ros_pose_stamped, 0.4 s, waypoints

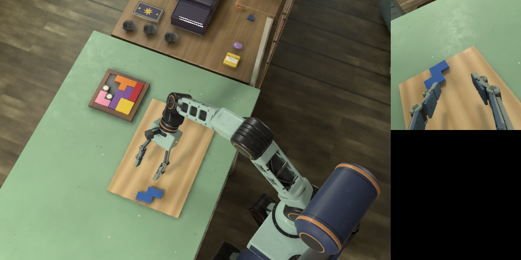R 523 176 933, -1 61 -79, 100 2 1, 71. Base. Camera 37 650 2660, 23 -36 -90, -79 -61 4
pose: {position: {x: 0.5233, y: 0.1764, z: 0.9327}, orientation: {x: -0.660, y: -0.677, z: -0.230, w: 0.230}}
gripper: {position: 0.0710}
base: {forward: 0.0000, left: 0.0000, turn_left: 0.000}

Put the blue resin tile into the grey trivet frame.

pose: {position: {x: 0.4610, y: 0.2179, z: 0.9113}, orientation: {x: -0.546, y: -0.772, z: -0.190, w: 0.264}}
base: {forward: -0.0001, left: 0.0000, turn_left: 0.000}
